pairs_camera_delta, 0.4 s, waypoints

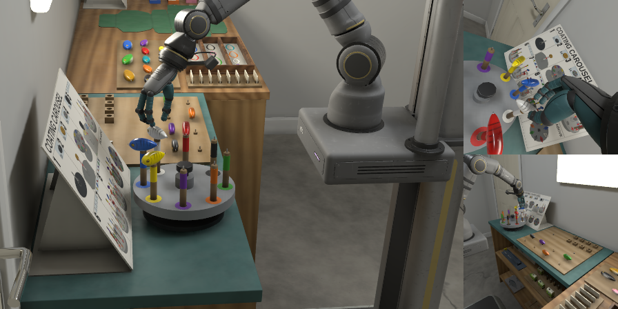R -161 -78 1539, -5 90 44, -72 28 -63, 24, tips 13 21 104, 21 58 106, 5 58 104. Base. Camera 785, 5 -90 -43

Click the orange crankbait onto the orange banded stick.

position x=+9 y=-42 z=+59 rotation rx=-0.5 ry=+4.8 rz=+2.4 grip=+1 thumb thumb_x=+0 thumb_y=-1 thumb_z=+0 index index_x=+0 index_y=+1 index_z=+0 middle middle_x=+0 middle_y=+0 middle_z=+1
